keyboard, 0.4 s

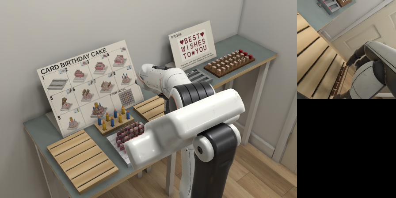R 144 910 993, 17 96 -22, 79 0 61, 64, tips 22 7 176, 21 122 178, 9 62 96, -14 57 86, -30 57 77. Base. Camera 973, 0 62 78, 100 0 0

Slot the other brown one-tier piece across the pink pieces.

> a33 r35 s16 q12 x15 middle 0 0 -3 ring 0 1 -3 little -1 1 -3
